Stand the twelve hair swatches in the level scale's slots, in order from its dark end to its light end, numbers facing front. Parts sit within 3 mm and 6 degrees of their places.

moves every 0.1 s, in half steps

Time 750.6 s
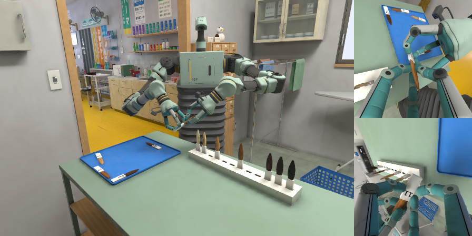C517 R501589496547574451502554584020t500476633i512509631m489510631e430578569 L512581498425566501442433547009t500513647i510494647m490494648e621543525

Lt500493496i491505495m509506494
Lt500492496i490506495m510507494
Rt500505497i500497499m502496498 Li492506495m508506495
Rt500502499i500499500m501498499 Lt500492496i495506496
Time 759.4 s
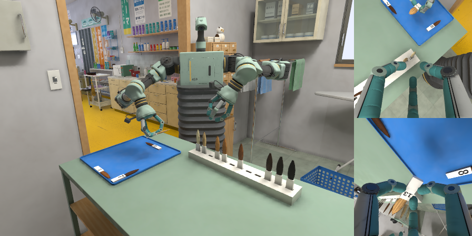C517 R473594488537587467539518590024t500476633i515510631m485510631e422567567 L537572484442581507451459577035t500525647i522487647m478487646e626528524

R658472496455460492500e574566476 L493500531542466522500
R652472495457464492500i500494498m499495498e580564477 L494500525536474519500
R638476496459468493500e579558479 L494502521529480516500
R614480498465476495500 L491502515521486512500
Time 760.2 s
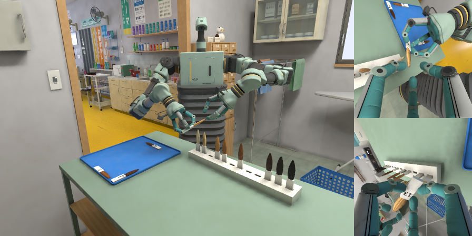C517 R511588486554568451513550585023t500476632i514510631m486510631e441582563 L534572489428568514446432549035t500525647i522487647m478487646e631534527

hold
hold
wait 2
R498500502 L498498502
R496500502
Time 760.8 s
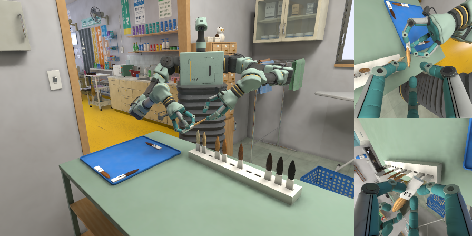C517 R511588486555568451514550585022t500476632i513510631m487510630e441582563 L534572489428568514446432549035t500525647i522487647m478487646e631534527

hold
hold
hold
L500498502500502500500t500499500i499500500
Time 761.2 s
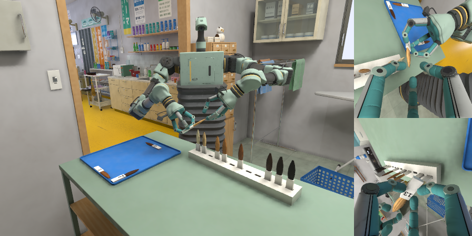C517 R511588486555568451514550585022t500476632i513510631m487510630e440582563 L534573489428568514446432549035t500525647i522487647m478487646e630534527

L498504496498508504500t500494500i496502500m504502500
L493512489499516510500
L476524482497518512500t500494500i496503500m504502500
L458532482499516510500t500494500i496503500m504503500
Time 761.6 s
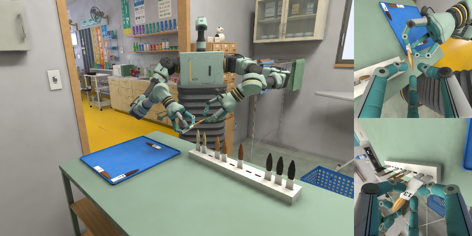C517 R511588486555568451514550585022t500476632i513510631m487510630e440582563 L532575487426564520453430553024t500519647i518490647m482489647e627537525

L445534487t500495500i496503500m504503500
L443530493498504502500t500494500i496502500m504503500
L460518499t500494500i495502500m505502500
L478508502t500494500i495502500m505502500
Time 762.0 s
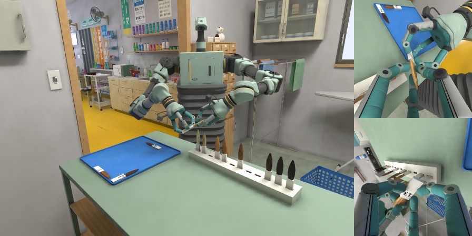C517 R511588486555568451514550585022t500476632i513510631m487510630e440582563 L523580485426563522456429555012t500512647i513492647m487492647e617542523

Li495503500m505502500
Ri498495497m500496498 Lt500498499i499501499m502501499
Lt500495497i495504497m505504497
Lt500492495i491506494m509506494
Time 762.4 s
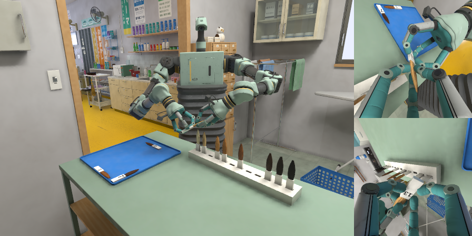C517 R511588486555568451514550585022t500476632i513510631m487510630e440582563 L523581485426563522456429555009t500510647i511493647m488493647e616542523

Lt500491495m509507494
Rt500505498i499496499m500497499 Lt500492496
Rt500502500i500499500m500499500
Rt500499500i501500500m499500500 Lm507506496
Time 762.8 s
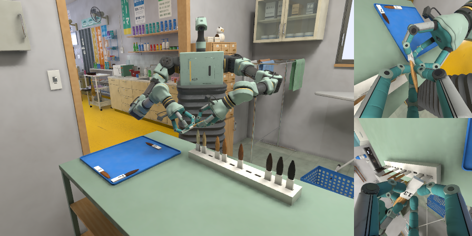C517 R511588486555568451514550585022t500476633i513511631m487510630e440582563 L523581485426563522456429555008t500510646i510493646m489493646e616542523

Rt500498500i502501500m498501500
R500496504t500497499i503501500m497502500
R497494506t500496500i504502500m496503500 L502496502
R491490511500500502500t500494500i510504501m491504502 L504496502498500498500i493507496
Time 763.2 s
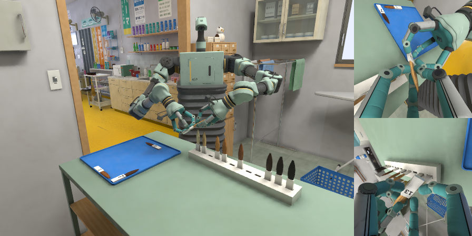C517 R510588486555568451514550585030t500472633i517512631m483512630e440582563 L523581485426563522456429555008t500510646i510493646m489493646e616542523

R481484518504502502500t500497500m491503502 L508490499490506495500
R472482524510506503500i507502501m492502502 L512486497477514490500
R459488534518512504500 L511482491460526481500
R447500541529518508500 L511480485448538474500
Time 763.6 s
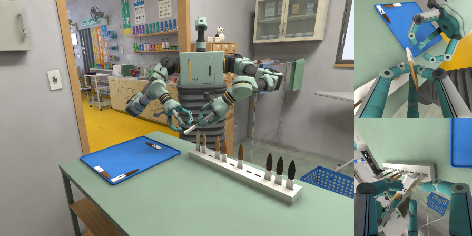C517 R505586490551572454517545588043t500470633i525515632m475515632e435579564 L525579484432571518457442569008t500510647i510493646m489493646e616539522

R438514547537526509500e454458504 L506480479435550465500
R430526552545532512500i501500500e456452502 L504480478430562458500
R426538554550538516500e458450502 L504484476430572452500
R424546555552544520500e462446497 L504484474435578445500
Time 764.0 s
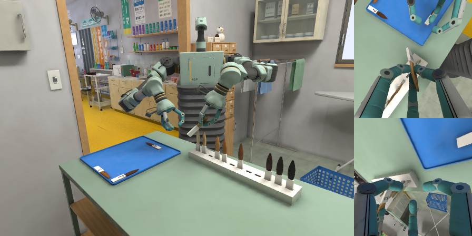C517 R493592499537586466532523592044t500470633i526515632m474515632e427571565 L526577479457590506480484597008t500510647i510493646m489493646e608529519

R424554555552548524500e468452497 L506490473443582441500i494508495m506507496
R424558553550550526500 L506494473451584438500
R428560550545548528500 L508500475458586435500
R436562546539546529500 L508506477466586433500
